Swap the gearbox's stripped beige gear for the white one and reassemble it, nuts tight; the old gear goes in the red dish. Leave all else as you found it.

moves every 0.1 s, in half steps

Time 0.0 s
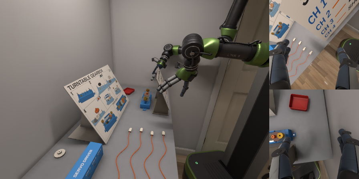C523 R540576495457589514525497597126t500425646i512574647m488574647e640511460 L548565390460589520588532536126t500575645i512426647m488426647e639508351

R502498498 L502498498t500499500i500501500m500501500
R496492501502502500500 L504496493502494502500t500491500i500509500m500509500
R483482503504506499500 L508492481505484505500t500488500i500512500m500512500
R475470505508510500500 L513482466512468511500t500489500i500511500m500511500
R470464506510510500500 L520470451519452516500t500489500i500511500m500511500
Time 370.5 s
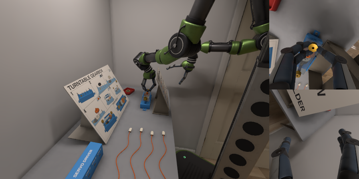C523 R578569479437571531436429531126t500425646i512574647m488574647e678505430 L527592462499600499597501524010t500514644i512482647m488490644e554509390

Lm500507497
hold
L500500500500500500500t500477488i500529487m500509495
hold
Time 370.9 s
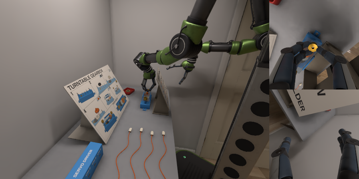C523 R578569479437571531437429531126t500425646i512574647m488574647e678505430 L527592462499600499596501529010t500513644i512482647m488490644e555510388

hold
Lm500508497
L500498498500500500500
hold
hold
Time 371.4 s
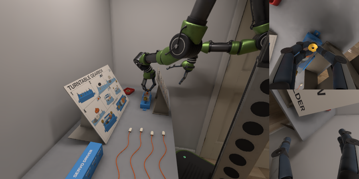C523 R578569480437571531437429532126t500425646i512574647m488574647e678505430 L527592462499600499596501528010t500513643i512482647m488490644e555510388

hold
L500498498500500500500
hold
hold
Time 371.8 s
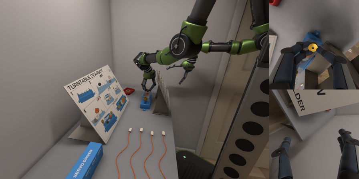C523 R578569480437571531437429532126t500425646i512574647m488574647e678505430 L527592462499600499596501527010t500513643i512482647m488490644e555510388

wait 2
L500498500500496500500t500487495i500517494m500504499
L499498504500492500500t500499500i500502500m500501500
L499498506502490498500t500501500i500499500m500499500
Lt500502500i500497500m500498500
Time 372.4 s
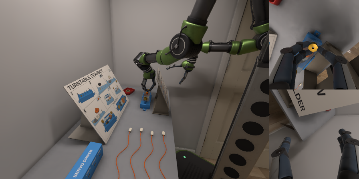C523 R578569479437571531437429531126t500425646i512574647m488574647e678505430 L527592462499600499595501530014t500516644i512480647m488489645e555510388

Lt500503499i500497499m500497499
L499498504500498500500t500507500i500493499m500490500
Lt500513500i500491499m500483501
Lt500511501i500494500m500481502
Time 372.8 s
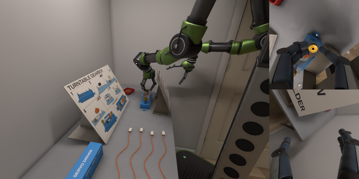C523 R578569480437571531437429532126t500425646i512574647m488574647e678505430 L527592463500600499595501531032t500525644i512473646m488478645e554510388

hold
Lt500502501m500496501
Lm500502501
L501496496
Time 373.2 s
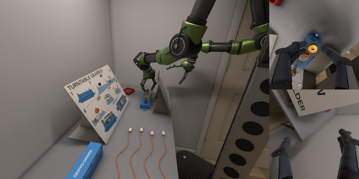C523 R578569480437571531437429532126t500425646i512574647m488574647e679505430 L527592463500600499595501531041t500529645i512472647m488470646e554510388

L500492498
L500490498m500501500
L502490498
hold
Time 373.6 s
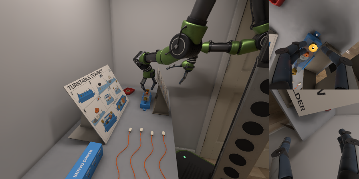C523 R578569480437571531436429532126t500425646i512574647m488574647e678505430 L527591463500600499595501531040t500529645i512472647m488472647e555510388

hold
hold
L500498498
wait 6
L498492498502500500500
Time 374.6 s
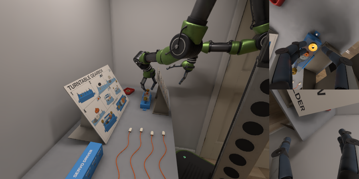C523 R578569480437571531437429532126t500425646i512574647m488574647e678505430 L527590463500600499595501531040t500529645i512472647m488472647e555510387

L496484499504500501500
L488472498507500504500
L478464498515500505500
L461452492527500509500
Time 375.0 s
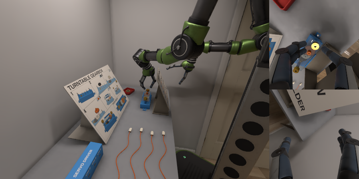C523 R578569480437571531437429532126t500425646i512574647m488574647e678505430 L524586463498600505595501531040t500529645i512472647m488472647e556511385

L444442487538500512500
L431430478550500516500
L424426471560500518500
L432428464563500523500
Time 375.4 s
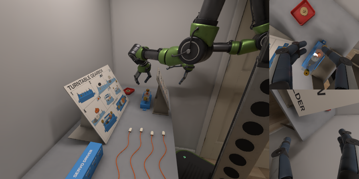C523 R578569480437571531437429532126t500425646i512574647m488574647e678505430 L512574460489593534595500531040t500529645i512472647m488472647e560513375

L445434460562500527500
L467446463554498527500
L484458466544498525500
L497470475531498520500
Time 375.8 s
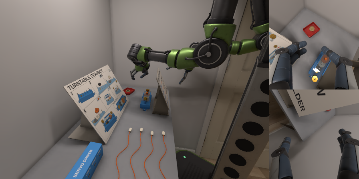C523 R578569479437571531437429532126t500425646i512574647m488574647e678505430 L506565454476576560595504532040t500529645i512472647m488472647e570514364

L504476482521498516500
L504484491
hold
hold
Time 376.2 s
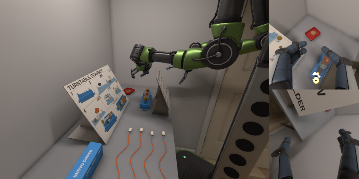C523 R578569480437571531437429532126t500425646i512574647m488574647e678505430 L506562453472571565594507533040t500529645i512472647m488472647e575514361

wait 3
L502500500
hold
hold
L502500500
L502500500502500500500
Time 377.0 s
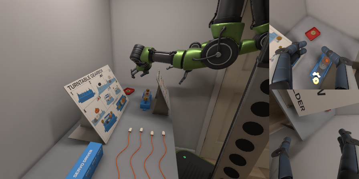C523 R578569480437571531437429532126t500425646i512574647m488574647e678505430 L506563453472571565594507533040t500529645i512472647m488472647e575514361

hold
hold
hold
hold
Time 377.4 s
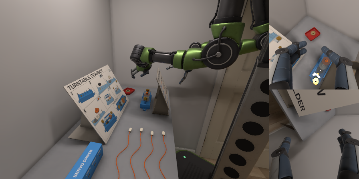C523 R578569480437571531437429532126t500425646i512574647m488574647e678505430 L507563453472570565594507533040t500529645i512472647m488472647e575514361

hold
hold
hold
hold
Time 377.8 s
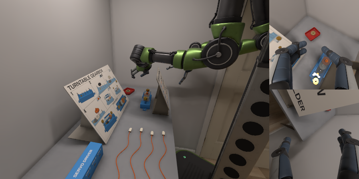C523 R578569480437571531437429532126t500425646i512574647m488574647e678505430 L507563453472570565594507533040t500529645i512472647m488472647e575514361

done
